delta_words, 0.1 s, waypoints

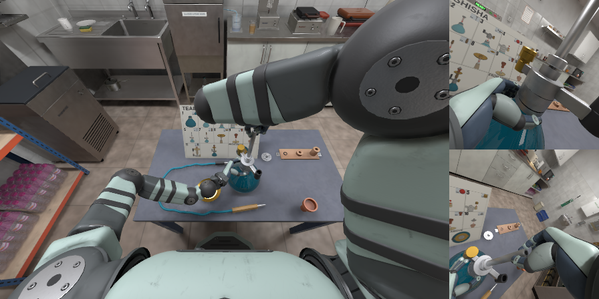R 99 378 327, 2 100 -1, 91 -1 41, 4, tips 15 28 105, 13 51 105, 6 37 52, -8 36 47. L 98 612 327, 97 22 9, 9 0 -100, 50, tips 14 -10 104, 17 -70 106, 4 -76 105, -10 -85 102. Base. Head 0 55. Camera 1459, 0 82 57, 100 0 0

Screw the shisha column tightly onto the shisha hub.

R right 2 down 2 ccw 1 close 4t500502500i500499500m500500500r500500500 L right 2 near 1 cw 1 close 15t498473494i501516499m499509499r499506501 B500500500
